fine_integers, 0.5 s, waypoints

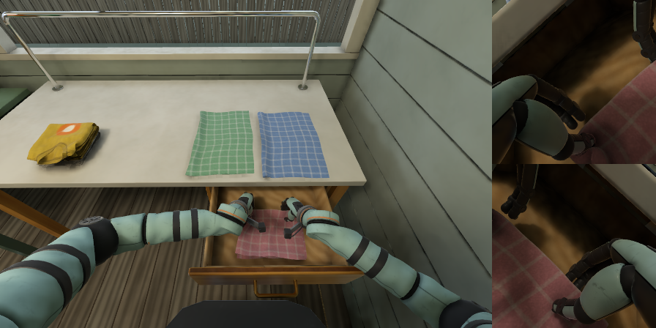R 452 -137 715, 9 18 -98, 99 12 11, 20, tips 13 23 105, 18 56 105, 3 55 105. L 467 -17 718, 9 -19 -98, -99 12 -11, 17, tips 13 -25 104, 18 -54 106, 3 -54 105. Base. Head 0 43. Camera 141 -1 1363, 64 0 -77, 0 -100 0
45162,-13685,71499,-20209,-23125,-3024,1955,1267,2332,10471,1769,5565,10525,342,5529,10544,46716,-1729,71795,20175,-23084,3076,1663,1281,-2455,10439,1751,-5390,10558,339,-5367,10533,0,0,0,0,7514

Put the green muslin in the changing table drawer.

46414,-13634,71808,-20368,-23481,-4000,3346,1259,1650,10472,1769,6221,10522,336,6226,10541,47328,-1706,72115,20398,-23519,4038,2574,1280,-2002,10435,1752,-5851,10541,338,-5895,10525,-2,2,-1,-26,7518
